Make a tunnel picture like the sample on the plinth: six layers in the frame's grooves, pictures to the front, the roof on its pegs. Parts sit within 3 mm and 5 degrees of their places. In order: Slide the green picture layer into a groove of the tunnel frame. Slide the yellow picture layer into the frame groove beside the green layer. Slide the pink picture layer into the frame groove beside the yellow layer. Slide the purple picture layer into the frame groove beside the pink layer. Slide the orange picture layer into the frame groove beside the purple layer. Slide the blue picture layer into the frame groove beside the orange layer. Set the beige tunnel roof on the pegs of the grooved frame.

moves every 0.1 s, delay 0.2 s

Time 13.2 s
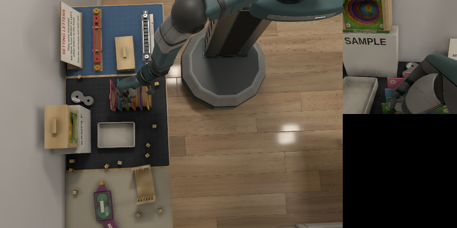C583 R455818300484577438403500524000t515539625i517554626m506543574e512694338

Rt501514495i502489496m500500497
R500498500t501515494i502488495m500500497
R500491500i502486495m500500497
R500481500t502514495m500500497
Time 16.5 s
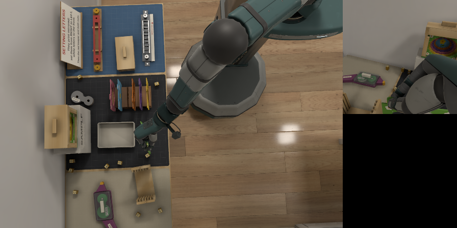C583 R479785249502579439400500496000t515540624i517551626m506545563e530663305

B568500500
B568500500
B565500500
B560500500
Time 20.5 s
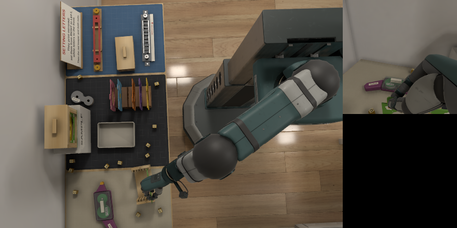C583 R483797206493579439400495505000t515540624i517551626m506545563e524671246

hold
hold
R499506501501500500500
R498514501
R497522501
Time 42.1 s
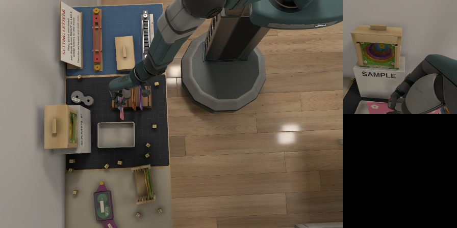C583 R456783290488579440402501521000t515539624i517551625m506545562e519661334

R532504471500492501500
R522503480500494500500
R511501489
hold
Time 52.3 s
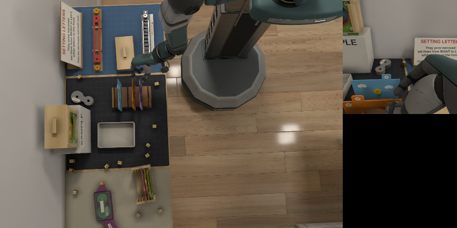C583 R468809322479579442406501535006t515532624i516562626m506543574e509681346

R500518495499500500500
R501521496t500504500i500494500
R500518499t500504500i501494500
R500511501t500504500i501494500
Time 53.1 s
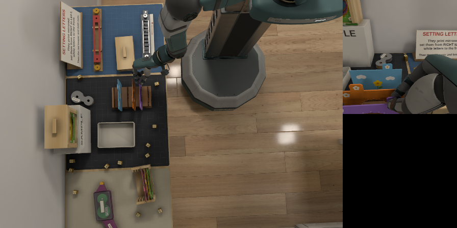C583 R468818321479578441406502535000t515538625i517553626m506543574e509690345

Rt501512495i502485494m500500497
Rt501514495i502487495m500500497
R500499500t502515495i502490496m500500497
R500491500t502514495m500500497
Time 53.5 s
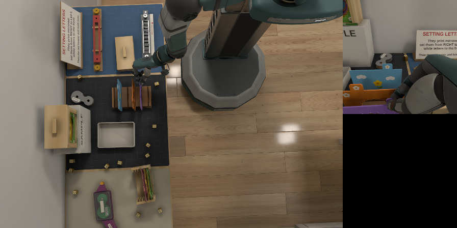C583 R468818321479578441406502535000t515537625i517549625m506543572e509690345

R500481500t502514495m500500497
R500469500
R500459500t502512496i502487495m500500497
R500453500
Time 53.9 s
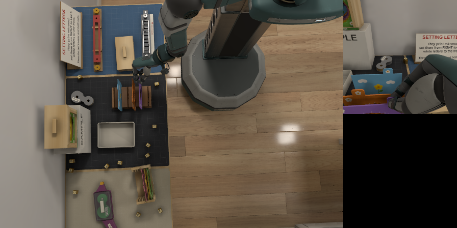C583 R468813321479578441406502535000t515540624i517552626m506543568e509686345

R500452499
R500453495500499500500m500501497
R500456487500498500500
R500469472500495500500
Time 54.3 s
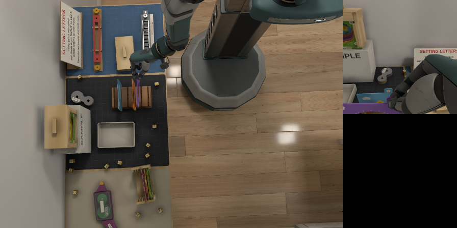C583 R468793321479578441406502535000t515540624i518551626m506543565e512668346

R500485457499492500500
R499497448499491500500
R499503446499491500500
R499504446499491500500
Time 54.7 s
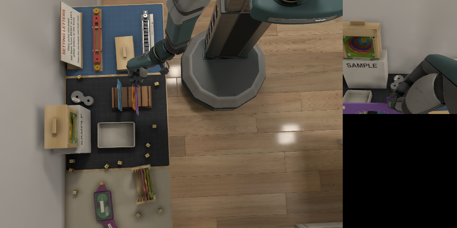C583 R468782308484578439404502527000t515540624i518551626m506544563e519656343

R500504447499491500500
R500504448499492501500
R500505452499493500500
R500503462499495500500
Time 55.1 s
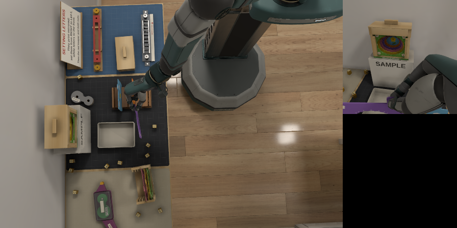C583 R468784286492577437401502515000t515540624i518551626m506544563e522660333

R501502475499497500500t503513495i501488495
R500500488
R500500496
hold
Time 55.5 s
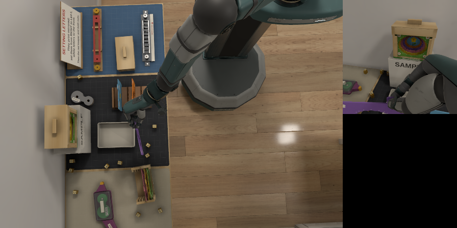C583 R468785272497577436400502508000t516540624i517551625m506544563e525664326

hold
B501500500
B508500500
B522500500
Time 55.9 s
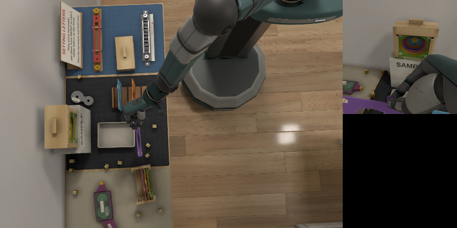C583 R468785272497576436400502508000t516540624i517551625m506544563e525665325

B537500500
B549500500
B557500500
B560500501
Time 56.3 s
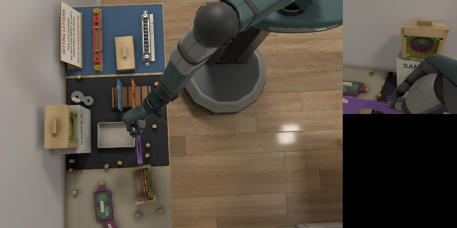C583 R468785261497576435400502508000t516540624i517551625m506544563e525665317

B557500501
B550500500
B539500500
B526500500
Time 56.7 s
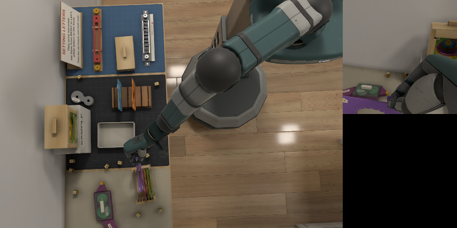C583 R469786236497577436400502508000t516540624i517551625m506544563e526665293

hold
hold
hold
hold
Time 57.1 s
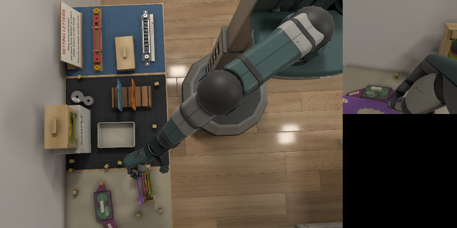C583 R470786227497577436400502508000t516540624i517551625m506544563e526665281

hold
Rt501512495
hold
hold
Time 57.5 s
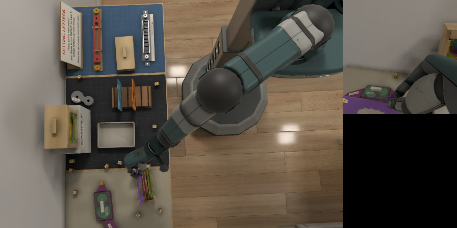C583 R470785227497576436400502508000t516540624i517551625m506544563e526665281

hold
hold
R500502498501498502500
R500504497501497504500
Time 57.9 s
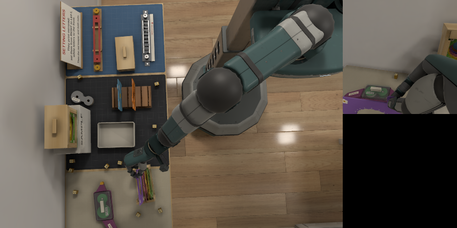C583 R470785228497576436400502508000t516539624i517551625m506544563e526665281

R500510496501497504500
R500515496501497503500
R500518498
R499516500
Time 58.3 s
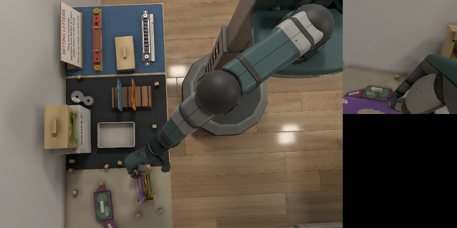C583 R469788226495577437400497504000t516539624i517551625m506544563e526667281

R500510501500500500500
hold
hold
hold
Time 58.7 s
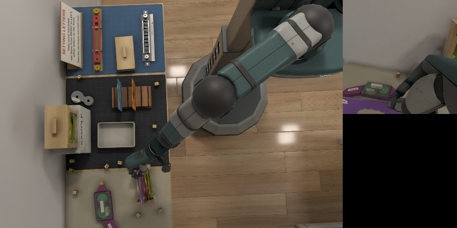C583 R469794226495578437400496503000t516539624i517551625m506544563e525673279

R500501500
R500503500
R500504500
R500504500
R500504500
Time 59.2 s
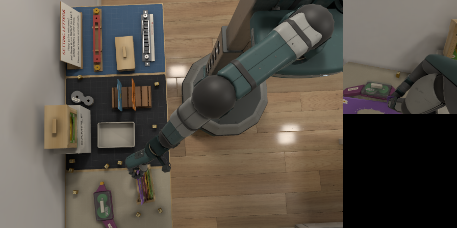C583 R469794226495578437400496503000t516539624i517551625m506544563e525674279

R500504500
R500505500
R500504500
R500502500
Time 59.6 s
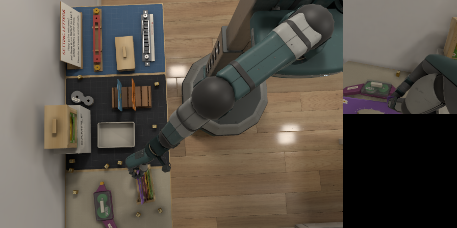C583 R469796226495578437400496503000t516539624i517551625m506544563e524676279

hold
R500500500
hold
R500501500
R500507500
R500514500
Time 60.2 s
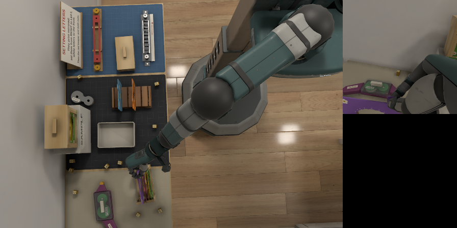C583 R469797226495578437400496503000t516539624i517551625m506544563e524677279

R501522500
R500526500
R500529501
R500528501
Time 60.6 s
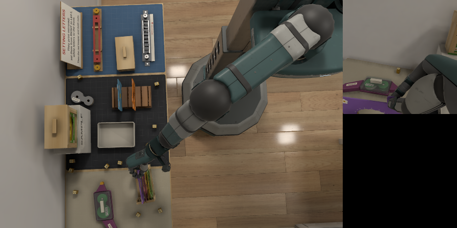C583 R469803226495578437400496503000t516539624i517551625m506544563e523682278

R500524501
R500518500
R500512500
R500507501
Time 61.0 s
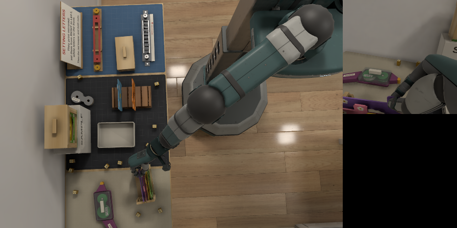C583 R469814226495578437400497503000t516539624i517551625m506544563e523693278

hold
hold
R500500500
hold
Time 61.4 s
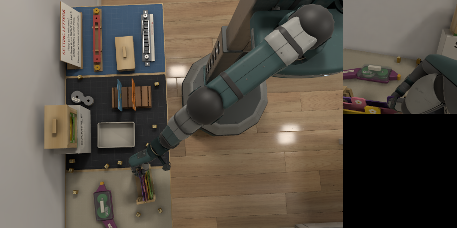C583 R469818226495578437400496503000t516539624i517551625m506544563e523696278

Rt501510497i502491497
Rt500503499i500497499
R500498500t500499500i500501500
R500492500t500497500i499503500
R500486501t500495500i499505500
R500478504t500492500i499510499m500501503
R499475511500502500500t500495500i499508500m500499504
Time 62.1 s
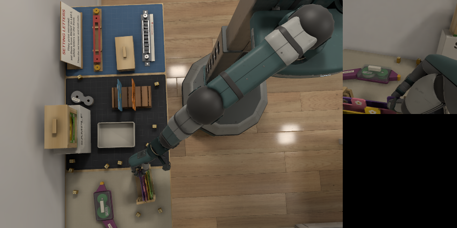C583 R469817226495578437400497503000t515537624i516553626m506544563e523695278

R496482526500505499500t500498500m500499508
R495493542501507499500
R494500551501509499500m500501504
R494502552500509499500m500500502
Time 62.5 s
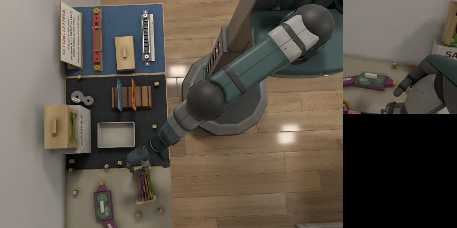C583 R468808232493578437400497506006t515531624i515561625m506544568e521686280

R494502552500510499500m500500502
R493502552500510499500
R493502551501510499500m500500502
R494502548501509499500
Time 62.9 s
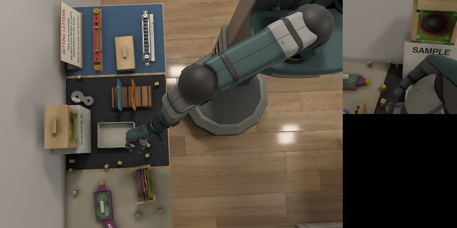C583 R466808253486578439402498520006t515532624i515562625m507544572e516683290

R495502538500508499500
R496501526500506499500
R498501514
hold
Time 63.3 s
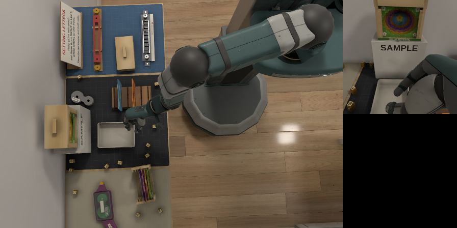C583 R463809272480578441405500532006t515532624i515562625m507544574e512682300

hold
hold
B496500500
B484500500
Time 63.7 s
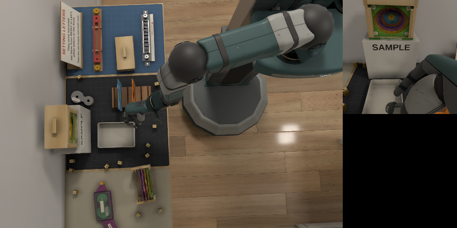C583 R462809275479579442406500535006t515532624i515562625m507544574e511682302

B467500500
B454500500
B449500500
B453500500
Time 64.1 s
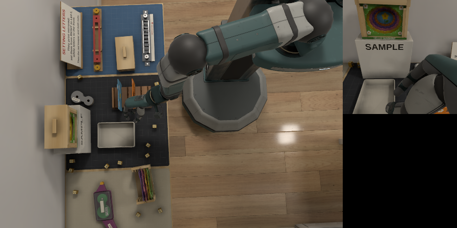C583 R462809284479579442406500535006t515532624i515562625m507544574e511682308

B464500500
B480500500
hold
hold
